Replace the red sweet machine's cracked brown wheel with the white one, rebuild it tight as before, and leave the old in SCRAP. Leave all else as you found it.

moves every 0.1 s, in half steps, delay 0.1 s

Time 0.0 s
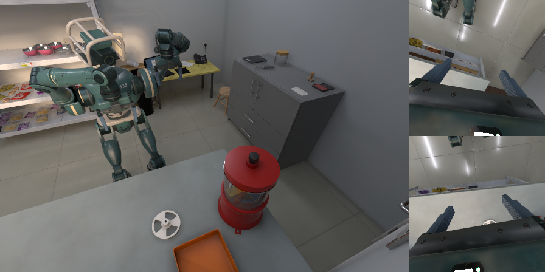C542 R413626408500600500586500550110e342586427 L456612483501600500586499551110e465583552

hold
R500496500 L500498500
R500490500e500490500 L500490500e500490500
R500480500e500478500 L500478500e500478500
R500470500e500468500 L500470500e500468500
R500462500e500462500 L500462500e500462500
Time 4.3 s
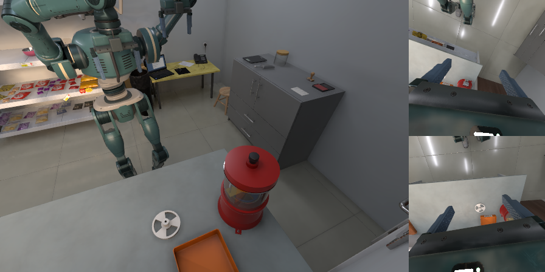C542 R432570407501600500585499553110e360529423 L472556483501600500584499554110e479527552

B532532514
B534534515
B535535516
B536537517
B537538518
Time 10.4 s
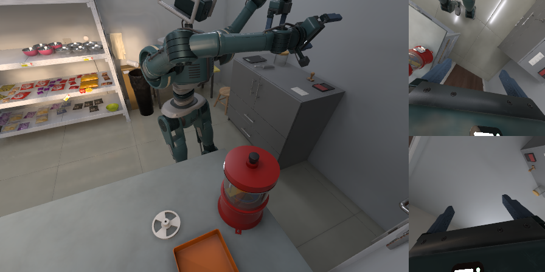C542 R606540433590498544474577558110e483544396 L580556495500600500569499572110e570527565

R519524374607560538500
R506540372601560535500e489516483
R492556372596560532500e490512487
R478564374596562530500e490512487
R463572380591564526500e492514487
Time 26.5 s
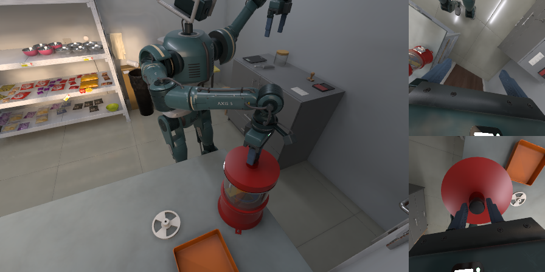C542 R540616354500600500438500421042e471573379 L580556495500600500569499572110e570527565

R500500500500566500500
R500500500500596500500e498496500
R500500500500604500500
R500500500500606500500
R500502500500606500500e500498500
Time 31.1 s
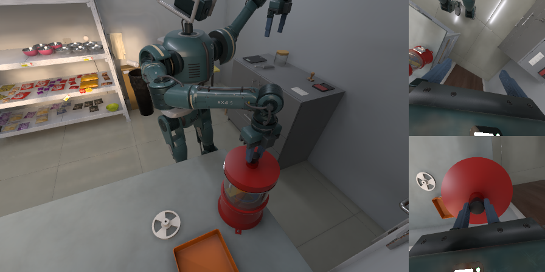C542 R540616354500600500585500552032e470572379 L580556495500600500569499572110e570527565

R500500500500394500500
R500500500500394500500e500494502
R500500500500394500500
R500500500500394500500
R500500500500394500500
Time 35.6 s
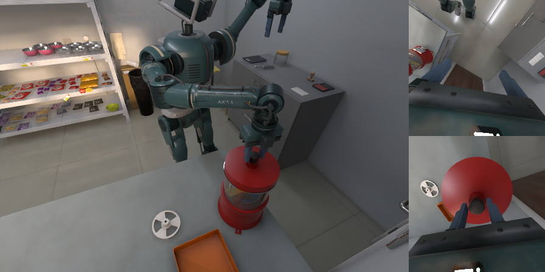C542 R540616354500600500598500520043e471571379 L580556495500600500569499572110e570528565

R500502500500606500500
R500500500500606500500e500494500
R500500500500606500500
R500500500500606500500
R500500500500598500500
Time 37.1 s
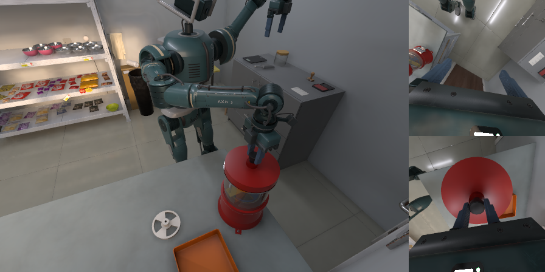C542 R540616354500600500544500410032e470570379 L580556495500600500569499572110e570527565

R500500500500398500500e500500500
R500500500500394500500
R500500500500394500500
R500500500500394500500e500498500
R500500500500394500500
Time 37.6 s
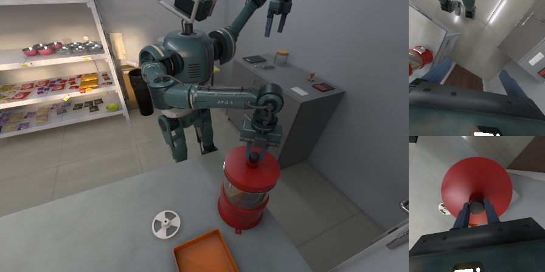C542 R540616354500600500599500485032e470571379 L580556495500600500569499572110e570527565

R500500500500396500500
R500500500500394500500
R500500500500394500500e502498500
R500500500500394500500
R500500500500394500500
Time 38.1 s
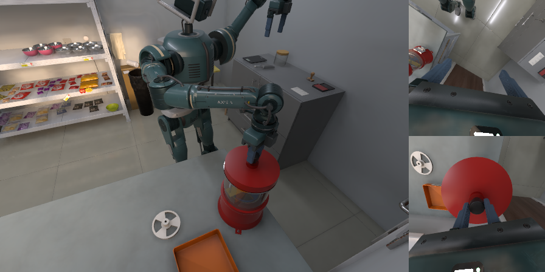C542 R540616354500600500566500576032e470571379 L580556495500600500569499572110e570527565

R500500500500394500500
R500500500500394500500e502500500
R500500500500394500500
R500500500500394500500
R500500500500394500500e500500500
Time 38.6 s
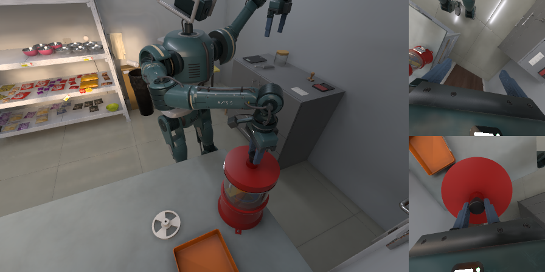C542 R540616354500600500471500596032e470572379 L580556495500600500569499572110e570527565

R500500500500396500500
R500500500500394500500
R500500500500394500500e500496502
R500500500500394500500
R500500500500394500500
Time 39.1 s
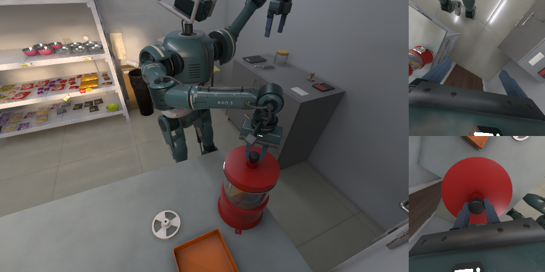C542 R540616354500600500404500527032e471572379 L580556495500600500569499572110e570527565

R500500500500394500500
R500500500500394500500e500498500
R500500500500394500500
R500500500500400500500
R500500500500440500500
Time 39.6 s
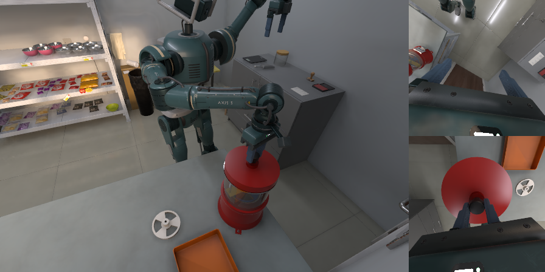C542 R540616354500600500426500433032e471572379 L580556495500600500569499572110e570527565

R500500500500480500500
hold
hold
R500500500500500500510
hold
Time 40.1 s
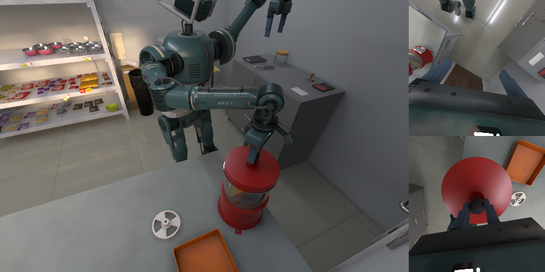C542 R540616354500600500439500421033e471573379 L580556495500600500569499572110e570527565

hold
hold
R500500500500508500500
R500500500500544500500
R500500500500584500500e498494500
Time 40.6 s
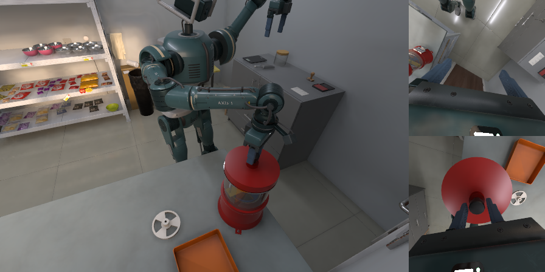C542 R540616354500600500433500425042e471573379 L580556495500600500569499572110e570527565

R500500500500602500500
R500498500500606500500
R500500500500606500500
R500500500500606500500e498496500
R500500500500606500500
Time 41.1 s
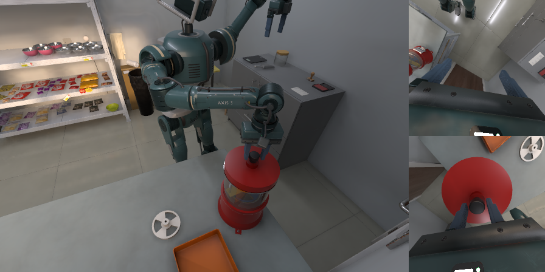C542 R540616354500600500401500512042e471573379 L580556495500600500569499572110e570527565

R500500500500606500500
R500500500500606500500
R500500500500608500500e500494500
R500500500500606500500
R500500500500606500500
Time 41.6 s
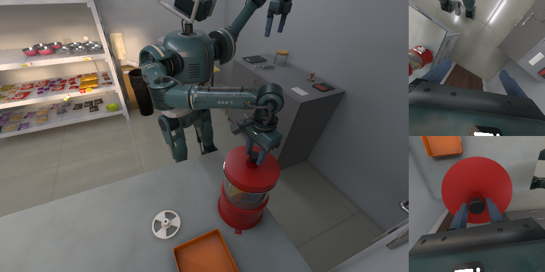C542 R540616354500600500458500591042e471572379 L580556495500600500569499572110e570527565

R498500500500606500500
R500500500500604500500e500496500
R500500500500606500500
R500500500500606500500
R500500500500604500500e500494502
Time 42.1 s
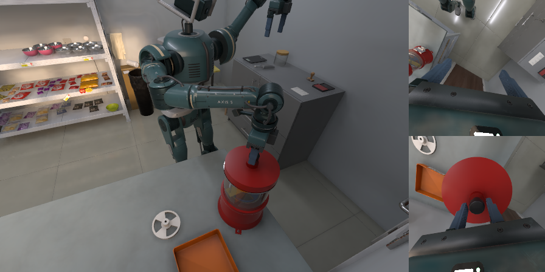C542 R540616354500600500554500584042e470572379 L580556495500600500569499572110e570527565

R500500500500604500500
R500498500500606500500
R500500500500608500500
R500502500500606500500e498498500
R500500500500604498500
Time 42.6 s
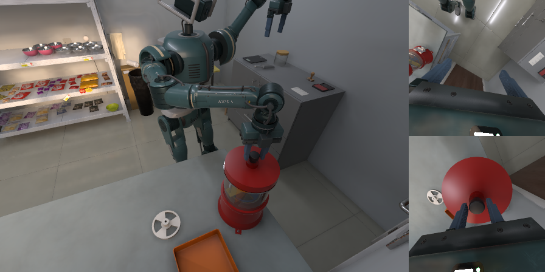C542 R540616354499600500600501499042e471571379 L580556495500600500569499572110e570527565

R500500500500606498500
R500502500500608500500e500494502
R500500500500606500500
R500498500500598500500
R500498500500560500500
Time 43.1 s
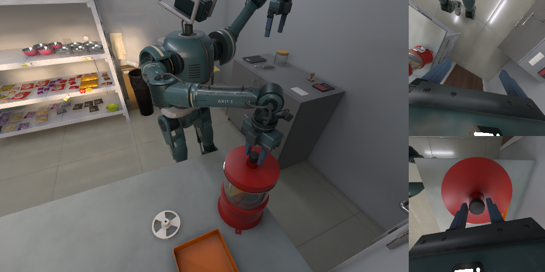C542 R540616354500600500553500415042e471570379 L580556495500600500569499572110e570528565

R500500500500522500500
hold
R500500500500498500460
R500500500500498500460
R500500500500500500462
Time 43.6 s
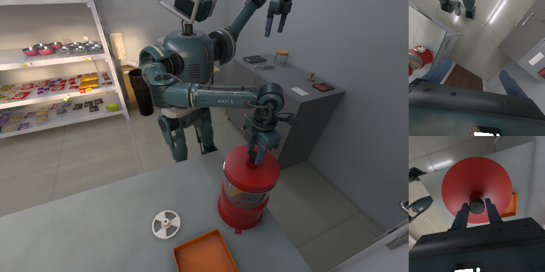C542 R540616354499600500538500407034e471570379 L580556495500600500569499572110e570527565

hold
R500500500500492500500
R500500500500454500500
R500500500500414500500
R500500500500396500500e498496500
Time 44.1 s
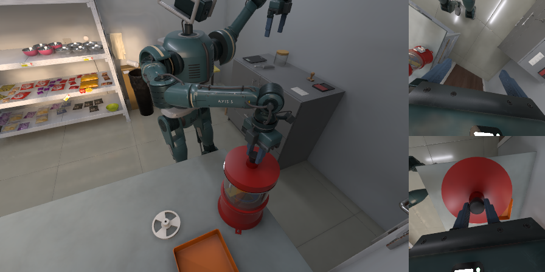C542 R540616354499600500558500419032e471571379 L580556495500600500569499572110e570527565

R500500500500392500500
R500500500500392500500
R500500500500392500500
R500500500500394500500
R500500500500394500500e500496500
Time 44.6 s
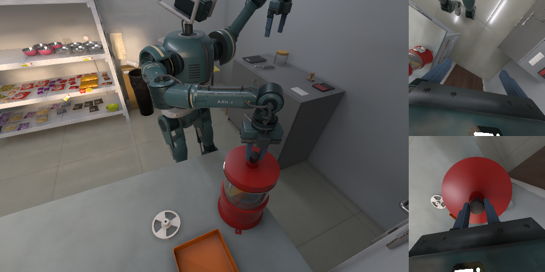C542 R540615354500600500600500507032e470571379 L580556495500600500569499572110e570528565

R500500500500392500500
R500500500500392500500
R500500500500392502500
R500500500500392502500e502496502
R500500500500392500500
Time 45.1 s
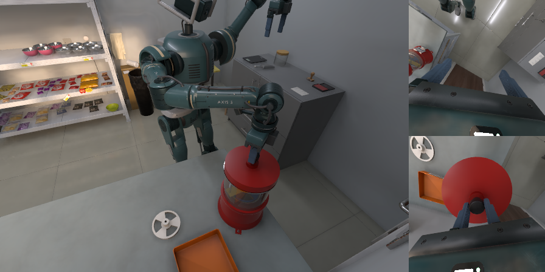C542 R540615354500600500547500589032e471572379 L580556495500600500569499572110e570528565

R500500500500392500500
R500500500500392500500
R500500500500392500500
R500500500500394500500e500500500
R500500500500394500500
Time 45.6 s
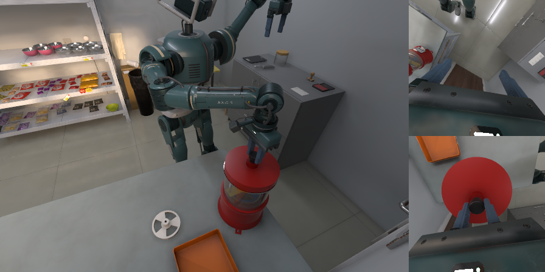C542 R540615354500600500449500586032e471572379 L580556495500600500569499572110e570527565

R500500500500392500500
R500500500500392500500e502498500
R500500500500392500500
R500500500500392500500
R500500500500394500500
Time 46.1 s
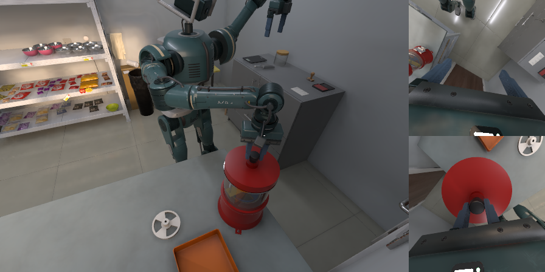C542 R540615354500600500400500501032e471572379 L580556495500600500569499572110e570527565

R500500500500400500500e498494502
R500496500500436500500
R500492500
hold
hold
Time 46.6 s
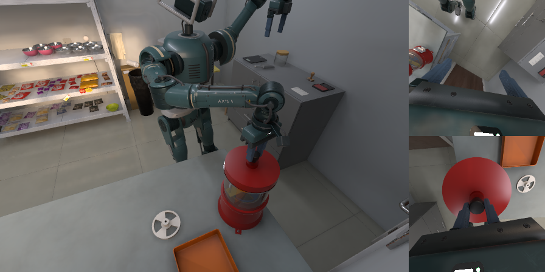C542 R540614354500600500416500446032e471572379 L580556495500600500569500572110e570528565

hold
R500472500
R496444503
R483432509498506500500
R468440517500516500500
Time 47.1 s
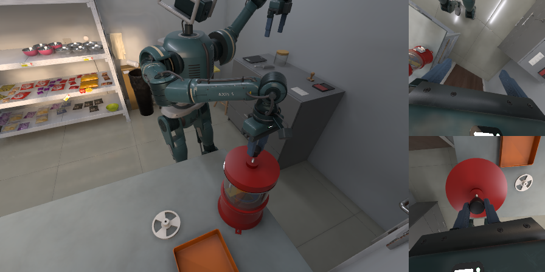C542 R539607355500600500415500447032e471569380 L580556495500600500569499572110e570528565

R447472524500526500500
R430506531500532500500
R426528534502536500500
R432540533502536500500e419518486
R436556530502536502500
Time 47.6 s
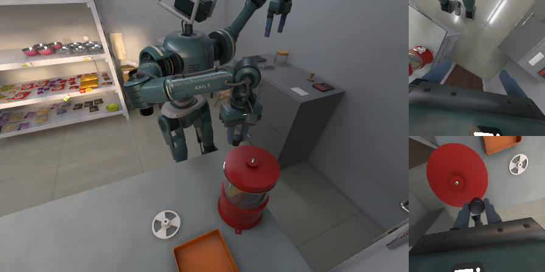C542 R523605362500600499404500472032e454569376 L580556495500600500569499572110e570528565

R440566528502536502500
R449568524502538500500
R458564519500536500500
R464568518500536500500
R464574518500538500500
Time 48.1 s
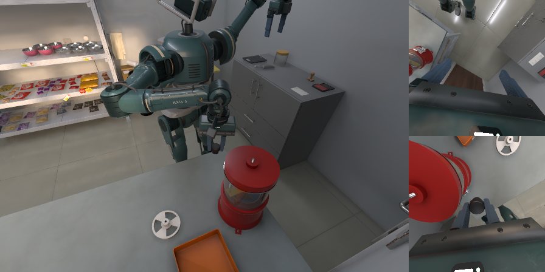C542 R509622369500600500400500507032e436576375 L580556495500600500569499572110e570527565

R464576516500536500500
R464578516502536500500e462520506
R464578518502536500500e465514507
R464576518500536500500e469520509 Le500500498
R466576515500536500500e469522509
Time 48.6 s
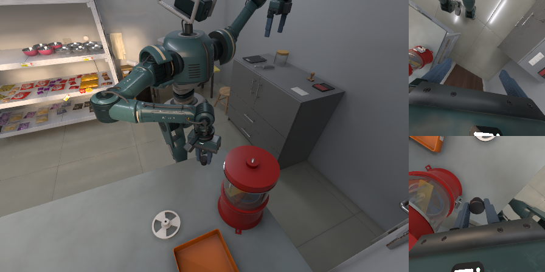C542 R499644374500600500409500541032e425582376 L580556495500600500569499572110e570527565

R466578515500538500500
R464578518500538500500
R464576518500536500500
R464578516500536500500
R464578516500536500500
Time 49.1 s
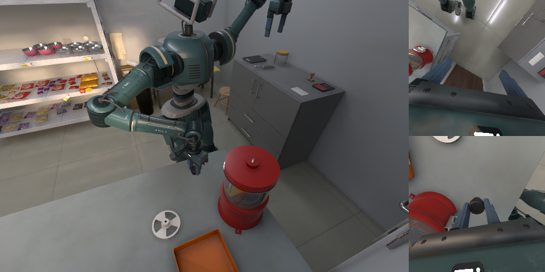C542 R489665378500600500429500570032e418589379 L580556495500600500569499572110e570528565

R464578518502536500500
R468574517500536500500
R472564514500530500500
R477548510500522500500
R486526504500512500500
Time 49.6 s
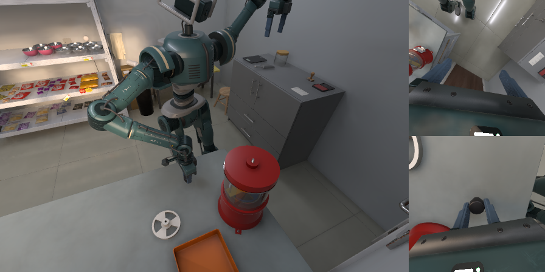C542 R480685382500600500454500589032e415594381 L580556495500600500569499572110e570528565

R494508503500504500500
R500500500
hold
R502502500
R502514500
R502526500
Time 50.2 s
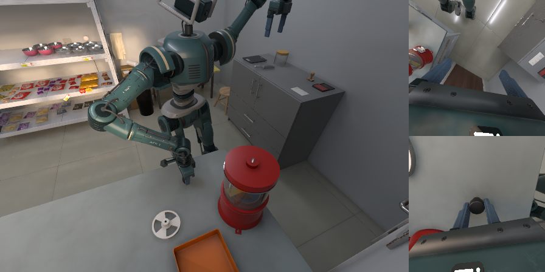C542 R479688383500600500457500590032e414595381 L580556495500600500569499572110e570528565

R502524500
R502516500500500500517
hold
hold
hold
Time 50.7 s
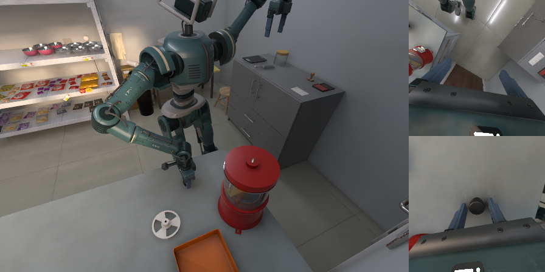C542 R480692383500600500457500590049e416598381 L580556495500600500569499572110e570528565

hold
hold
R500474500e492484501
R502444500500502500509e486472502
R515420494500512500500
R526410488500524500500
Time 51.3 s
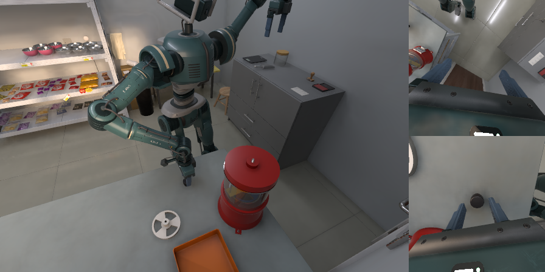C542 R480684382500600500459500591057e415594381 L580556495500600500569499572110e570527565

R536406482500536500500
R541408479502544502500
R545406479502548502500
R545408479500546500500
R543410479500544500500
